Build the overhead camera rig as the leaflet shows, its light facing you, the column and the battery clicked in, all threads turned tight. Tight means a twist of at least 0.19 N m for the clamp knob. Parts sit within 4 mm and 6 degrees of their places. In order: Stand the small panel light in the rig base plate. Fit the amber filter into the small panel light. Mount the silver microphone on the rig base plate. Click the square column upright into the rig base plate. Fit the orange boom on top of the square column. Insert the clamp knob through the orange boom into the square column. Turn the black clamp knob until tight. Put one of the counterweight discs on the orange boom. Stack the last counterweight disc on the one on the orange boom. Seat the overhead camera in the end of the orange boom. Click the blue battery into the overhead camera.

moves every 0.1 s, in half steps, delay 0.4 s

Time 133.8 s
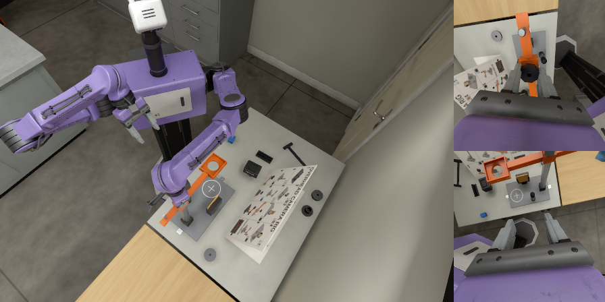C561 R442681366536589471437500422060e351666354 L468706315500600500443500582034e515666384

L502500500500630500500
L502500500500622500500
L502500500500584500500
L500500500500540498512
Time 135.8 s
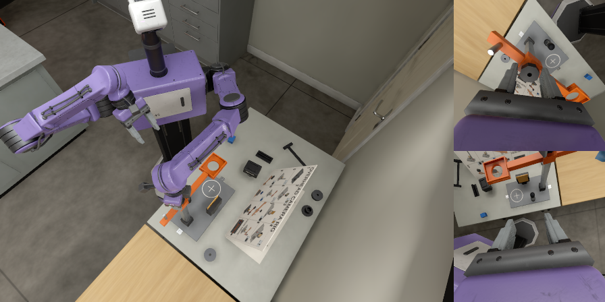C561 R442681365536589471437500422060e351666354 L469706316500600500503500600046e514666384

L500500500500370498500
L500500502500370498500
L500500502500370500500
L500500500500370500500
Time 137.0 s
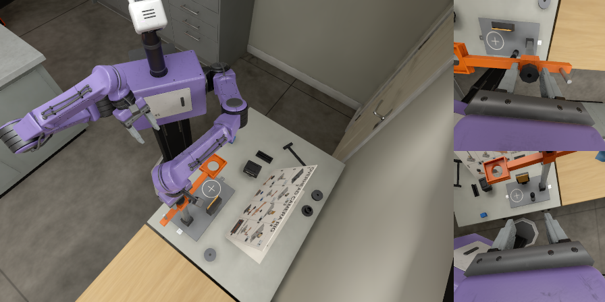C561 R442681366536589471437500422060e351666354 L469706315500600500439500421046e515670382

L500500500500370500500
L500500502500372500500
L500500502500372500500
L500500500500378500500
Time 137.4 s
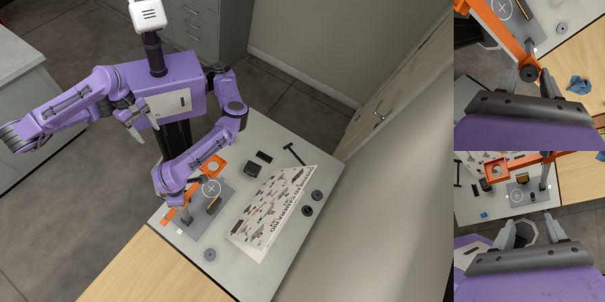C561 R442681366536589471437500422060e351666354 L469706315500600500518500402046e515673382

L500500500500416500500
L500500500500460500500
L500500500
L500500500500500500478
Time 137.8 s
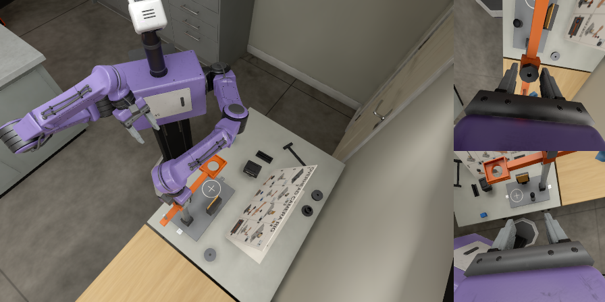C561 R442681366536589471437500422060e351666354 L469706316500600500585500447046e515676381

hold
hold
hold
hold
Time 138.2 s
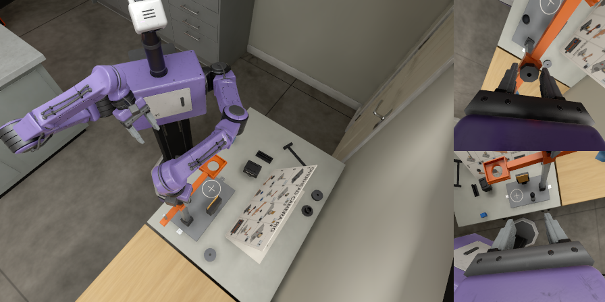C561 R442681366536589471437500422060e351666354 L468706315500600500596500472046e515677380

hold
L500500500500546500500
L500500500500594500500
L502500500500624500500
L502500500500628500500
L500500500500630500500
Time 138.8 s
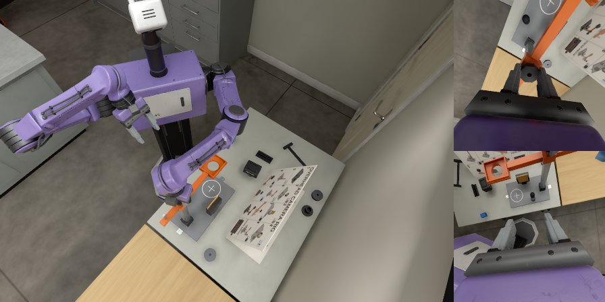C561 R442681366536589471437500422060e351666354 L468706315500600500596500471035e515677380

L500500500500630500500
L500500500500630500500
L500500500500630500500
L500500500500630500500
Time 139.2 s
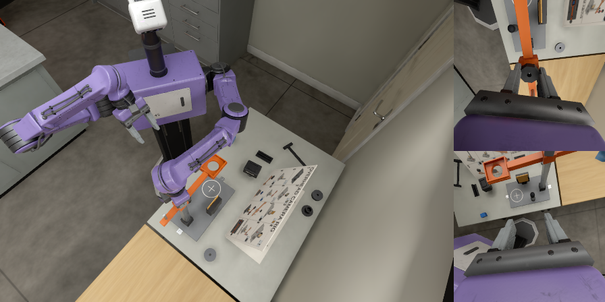C561 R442681366536589471437500422060e351666354 L469706316500600500549500413034e515675381

L500500500500630500500
L500500500500630500500
L500500500500630500500
L500500500502630500500
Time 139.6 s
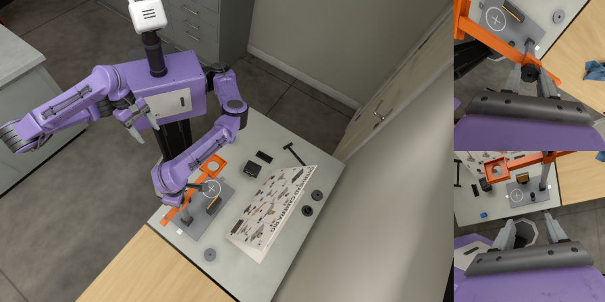C561 R442681366536589471437500422060e351666354 L468707316500600500467500406034e515672382

L500500500502630500500
L500500500500630500500e500496500
L502500500500630500500
L502500500502628500500
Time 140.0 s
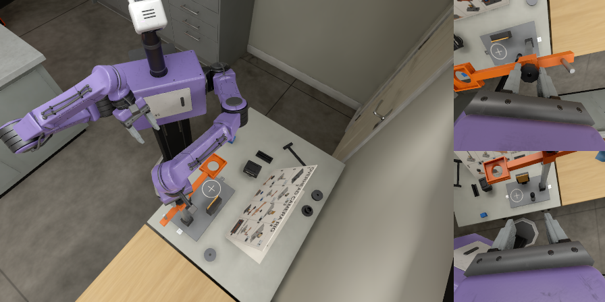C561 R442681366536589471437500422060e351666354 L468707316500600500408500461034e515669383

L500500500502628500500
L500500500500630500500
L502500500502630500500
L502500500502630500500
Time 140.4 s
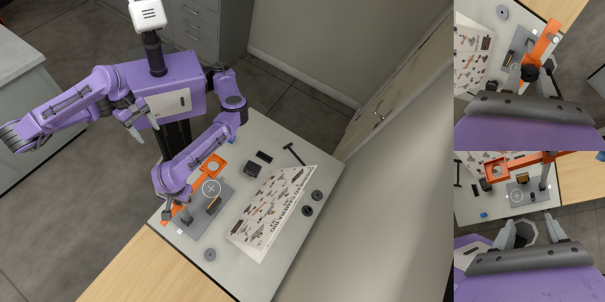C561 R442681366536589471437500422060e351666354 L468707315500600500410500543034e515668383

L500500500502630500500
L502500500502630500500
L502500500502630500500
L502500500502630500500
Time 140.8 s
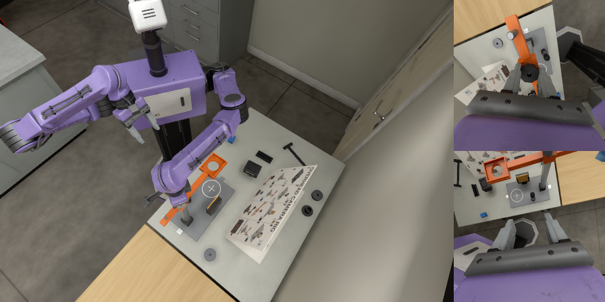C561 R442681366536589471437500422060e351666354 L468707315500600500471500596034e515666384

L502500500500622500500
L502500500500584500500
L502500500500540500512
hold
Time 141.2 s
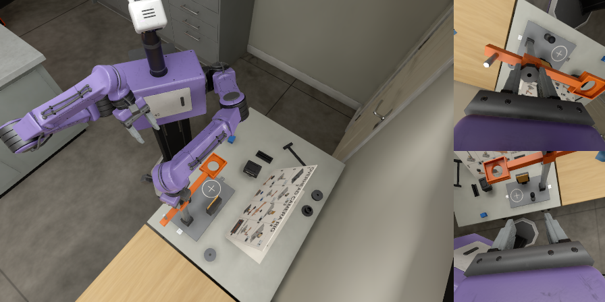C561 R442681366536589471437500422060e351666354 L468707316500600500542500591034e515665384

hold
hold
L498500500500492500500
L498500500500454498500
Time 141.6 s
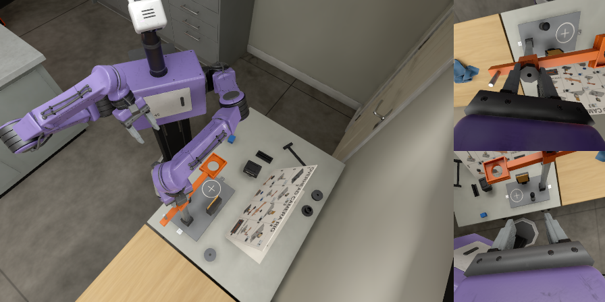C561 R442681366536589471437500422060e351666354 L469707316500600500585500552047e515664385

L498500502502410498500
L500500502500380500500
L500500500500370500500
L502500500500370500500
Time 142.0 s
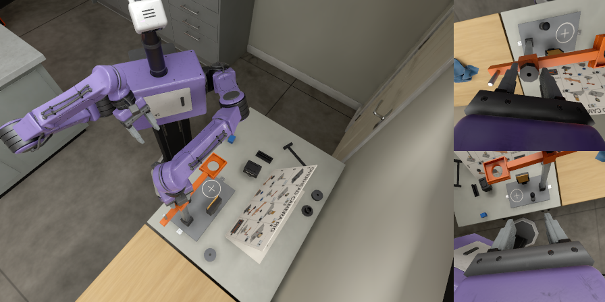C561 R442681366536589471437500422060e351666354 L469707315500600500584500554046e515664385

L502500500500370500500e503514494
L500500500500370500500
L500500500500370500500
L500498500500370498500
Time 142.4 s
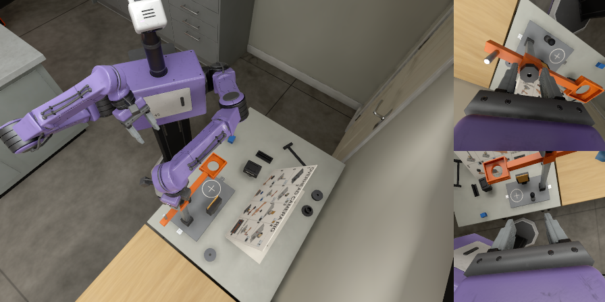C561 R442681366536589471437500422060e351666354 L468707316500600501523499597046e514665385

L500500502500370498500
L500500502500370498500
L500500500498372500500
L500500500498372500500
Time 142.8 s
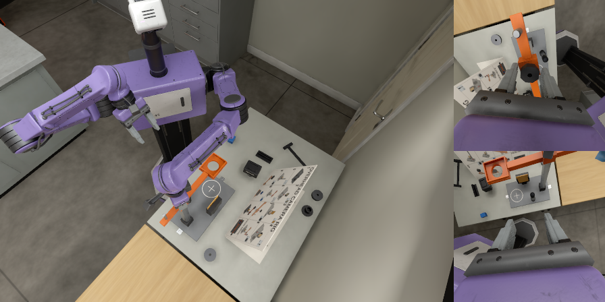C561 R442681366536589471437500422060e351666354 L469707315500600501443499582046e515667384

L500500500500370500500
L500500500500370500500
L500500500500370500500
L500500502500370498500
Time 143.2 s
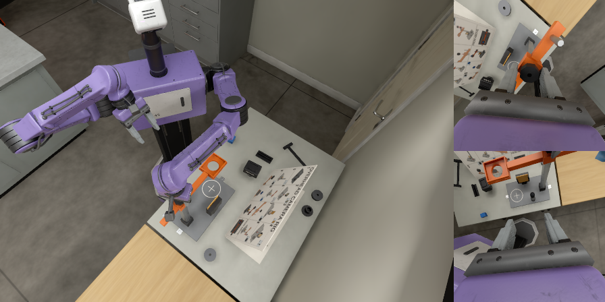C561 R442681366536589471437500422060e351666354 L468707316500600500401500513046e515668383

L500500500500370500500
L500500500500370500500e499518492
L500500500500370500500
L500500500500370500500
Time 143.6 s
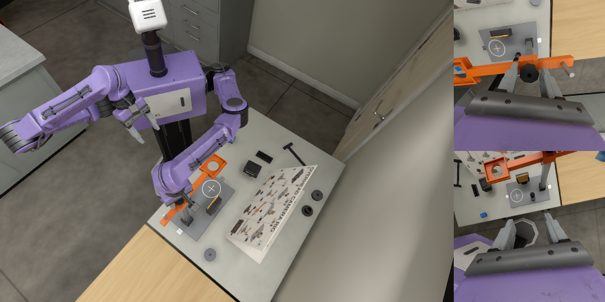C561 R442681366536589471437500422060e351666354 L469707316500600500424500435046e516670383

L500500500500372500500
L500500502500372500500
L500500502500370500500
L500500500502370500500
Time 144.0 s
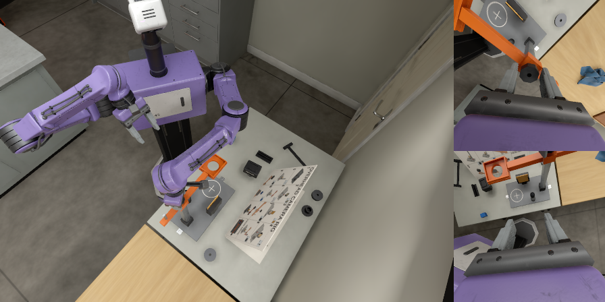C561 R442681366536589471437500422060e351666354 L469707315500600500498500400046e516673382

L502500500502378500500
L502500500500418500500
L500500500500460498500
hold
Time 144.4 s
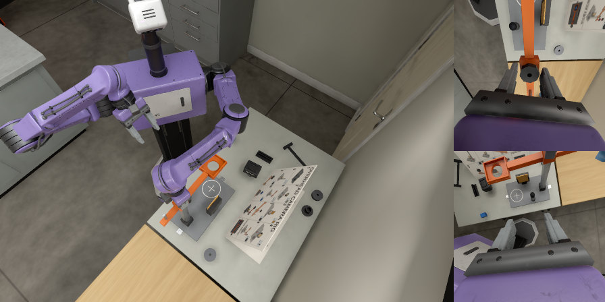C561 R442681366536589471437500422060e351666354 L468707316500600500573500431046e516676381

L500500500500500500478
hold
hold
hold
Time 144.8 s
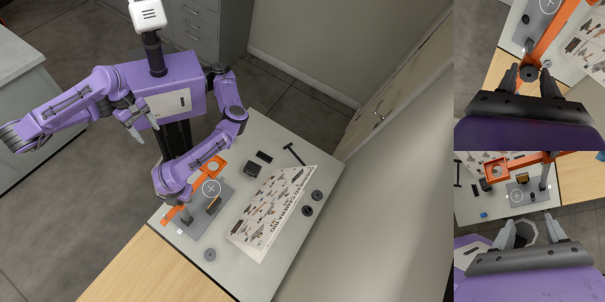C561 R442681366536589471437500422060e351666354 L469707315500600500596500472046e515677380

hold
hold
L500500500500546500500
L500500500500592500500
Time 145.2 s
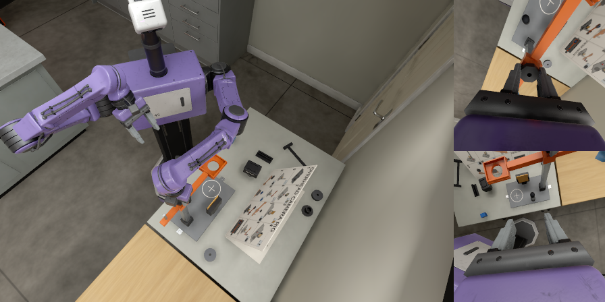C561 R442681366536589471437500422060e351666354 L468707315500600500596500472035e515677380

L500500500500624500500
L502500500500628500500
L502500500500630500500
L500500500500630500500
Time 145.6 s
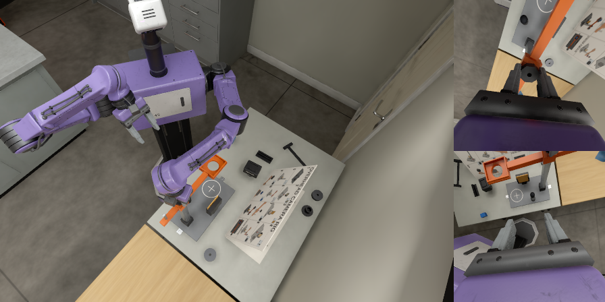C561 R442681366536589471437500422060e351666354 L468707315500600500590500457035e515677380

L500500500500630500500
L500500500500630500500
L500500500500630500500
L500500500500630500500
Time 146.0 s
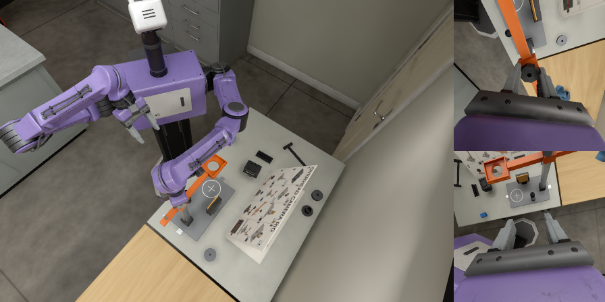C561 R442681366536589471437500422060e351666354 L469707316500600500529500404034e516674381

L500500500500630500500
L500500500500630500500
L500500500502630500500
L500500500502630500500
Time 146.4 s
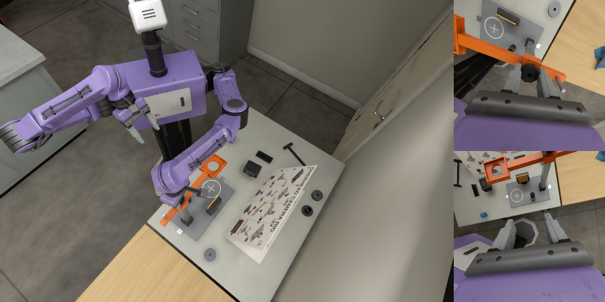C561 R442681366536589471437500422060e351666354 L468707316500600500448500414034e516671382

L500500500500630500500
L502500500500630500500
L502500500500630500500
L500500500500630500500
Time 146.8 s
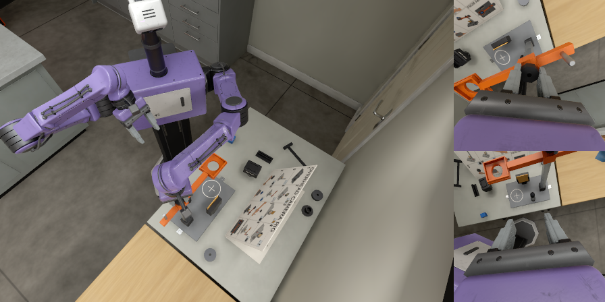C561 R442681366536589471437500422060e351666354 L468707315500600500402500481034e515669383

L500500500500630500500
L500500500502630500500
L502500500502630500500
L502500500500628500500
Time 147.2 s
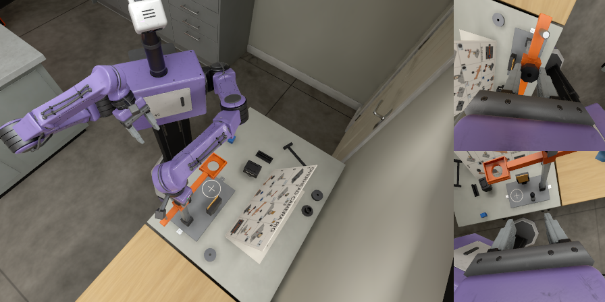C561 R442681366536589471437500422060e351666354 L468707316500600500420500560034e515667384

L502500500500628500500
L500500500502630500500
L500500500502630500500
L502500500500622500500
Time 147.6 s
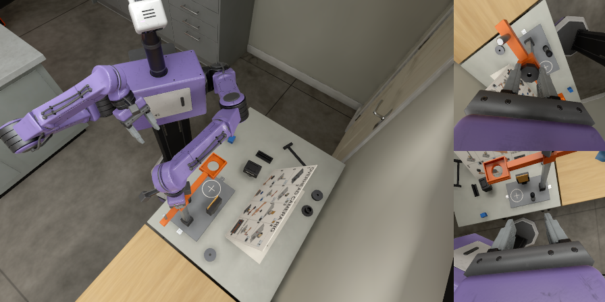C561 R442681366536589471437500422060e351666354 L468707316500600500492500600034e515665384

L502500500500584500500
L500500500500540500512
hold
hold
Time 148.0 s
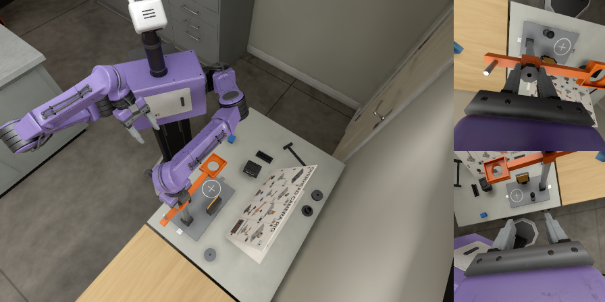C561 R442681366536589471437500422060e351666354 L468707316500600500568500574034e514664385

hold
L500500500500492500500
L500500500500454500500e502508496
L500500500500410500500
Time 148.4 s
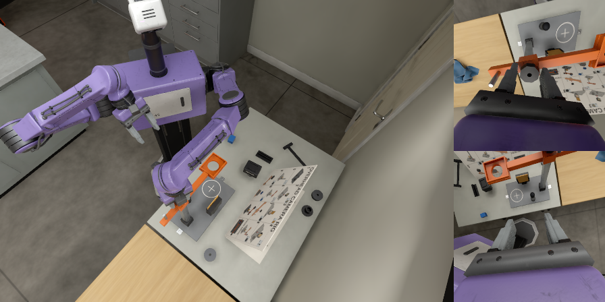C561 R442681366536589471437500422060e351666354 L468707315500600500585500553046e514664385

L502500500500380500500
L502500502500372500500
L500500502500370500500
L498500502500370500500
L500500500500370500500
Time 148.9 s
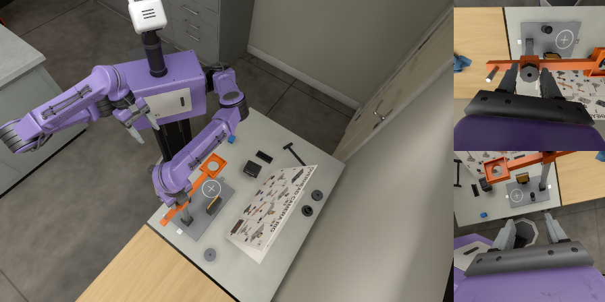C561 R442681366536589471437500422060e351666354 L468707315500600500568500573046e515665385

L500500500500370500500
L500500500500370500500
L500500500500370500500
L500500500500370500500
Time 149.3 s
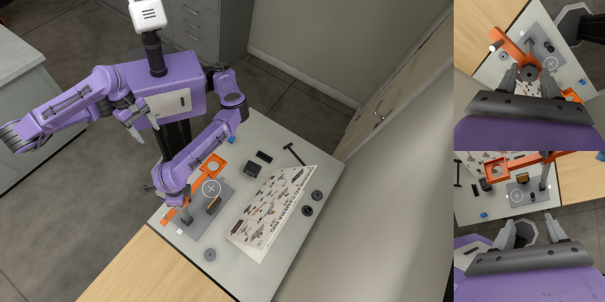C561 R442681366536589471437500422060e351666354 L469707316500600500492500600046e515666384

L500500500500370500500e501514494
L500500500500370500500
L500500500500372500500
L500500500500372498500
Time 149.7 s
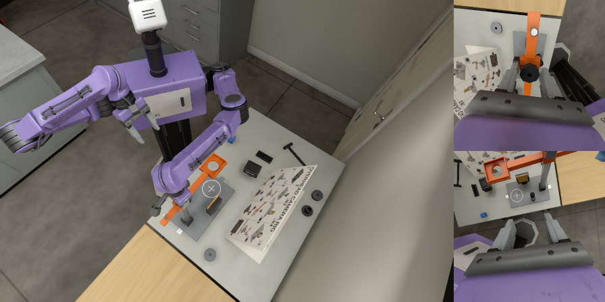C561 R442681366536589471437500422060e351666354 L469707316500600500421500561046e515667384

L500500500500370498500
L500500502500370500500
L500500502500370500500
L502500500500370500500
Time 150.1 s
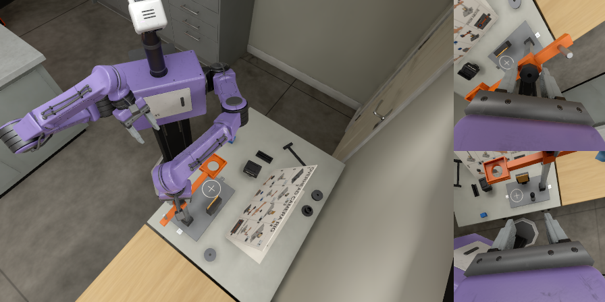C561 R442681366536589471437500422060e351666354 L468707315500600500402500482046e516669383

L500500500500370500500
L500500500500370500500
L500500502500372500500
L500500502500370500500e499520492
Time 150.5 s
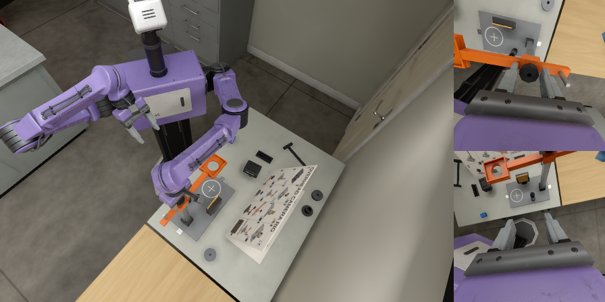C561 R442681366536589471437500422060e351666354 L468707316500600500448500415046e516671382

L500500500500370500500
L500500500500370500500
L500500500500378500500
L500500500500418500500
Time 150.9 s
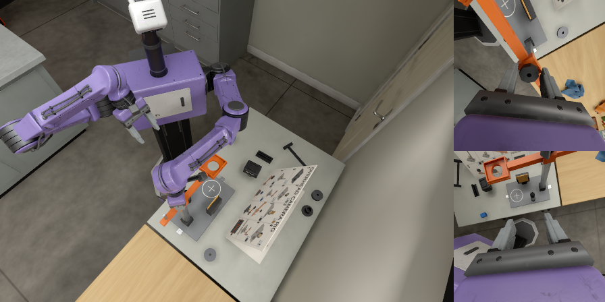C561 R442681366536589471437500422060e351666354 L469707316500600500528500404046e516673382

L500500500500462500500
hold
L500500500500498500478
hold
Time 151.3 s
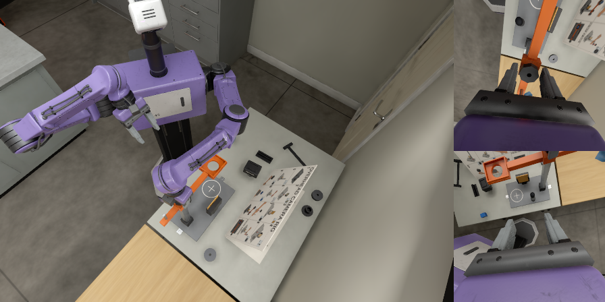C561 R442681366536589471437500422060e351666354 L469707316500600500585500448046e516677381

hold
hold
hold
hold
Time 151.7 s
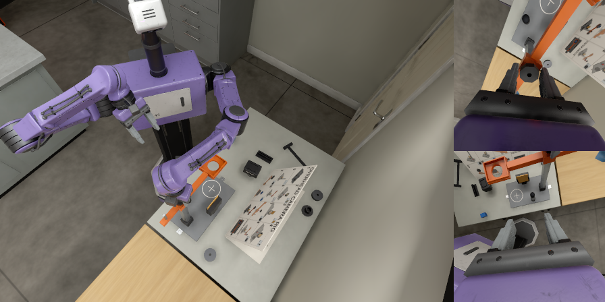C561 R442681366536589471437500422060e351666354 L468707316500600500596500472036e515678380

L502500500500542500500
L502500500500586500500
L500500500500614500500
L500500500500616500500
L502500500500616500500
L502500500500618500500
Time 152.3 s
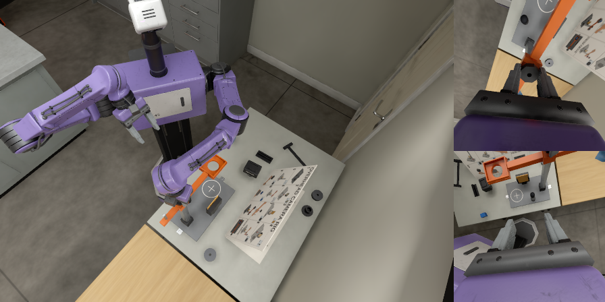C561 R442681366536589471437500422060e351666354 L468707316500600500591500458035e515677380

L500500500500618500500
L500500500500616500500
L502500500500616500500
L502500500500618500500
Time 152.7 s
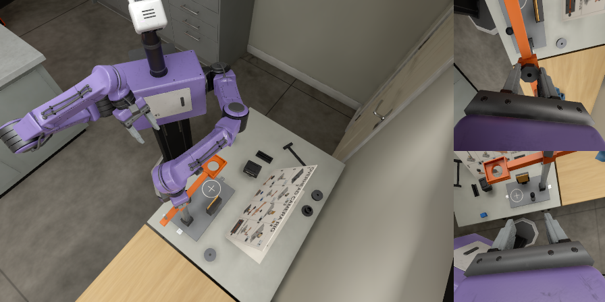C561 R442681366536589471437500422060e351666354 L468707316500600500547500412035e516675381

L500500500500618500500
L500500500500618500500
L502500500500618500500
L502500500500618500500
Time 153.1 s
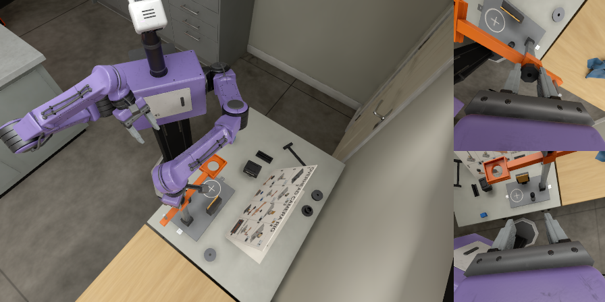C561 R442681366536589471437500422060e351666354 L468707316500600500464500407035e516672382

L500500500500616500500
L500500500500616500500
L500500500500618500500
L500500500500616500500
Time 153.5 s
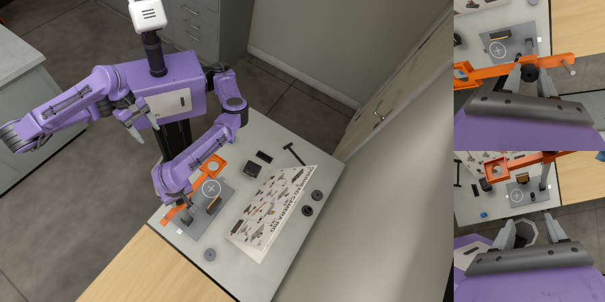C561 R442681366536589471437500422060e351666354 L468707316500600500410500457035e516670383

L500500500500598500500
L500500500500580500500
L500500500500568500500
L500500500500562500500
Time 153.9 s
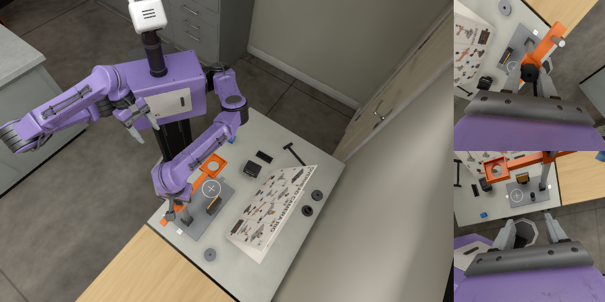C561 R442681366536589471437500422060e351666354 L468707316500600500405500531035e515668383

L500500500500550500500
L500500500500536500500
L500500500500494500500
hold
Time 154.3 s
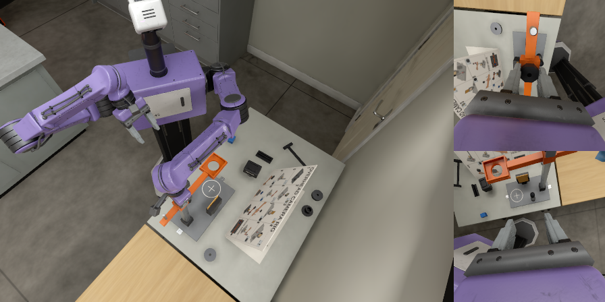C561 R442681366536589471437500422060e351666354 L468707316500600500432500573035e515667384

hold
hold
hold
L500500500500498500519
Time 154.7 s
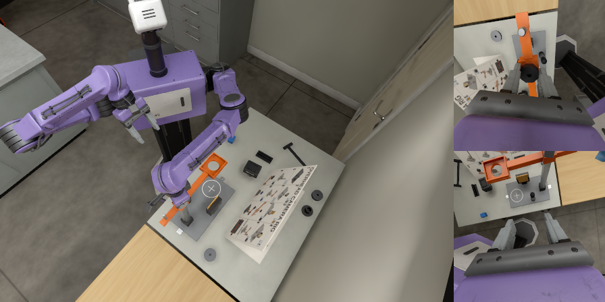C561 R442681366536589471437500422060e351666354 L468707316500600500441500581036e515666384

hold
hold
hold
hold
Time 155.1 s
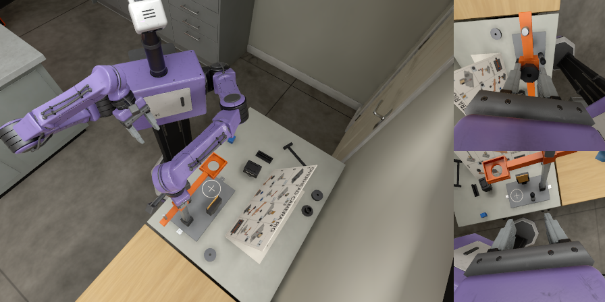C561 R442681366536589471437500422060e351666354 L468707316500600500439500579038e515666384

hold
L500474502
L504448502
L519434508496490502500
L539442516492480503500
L564472524488470503500
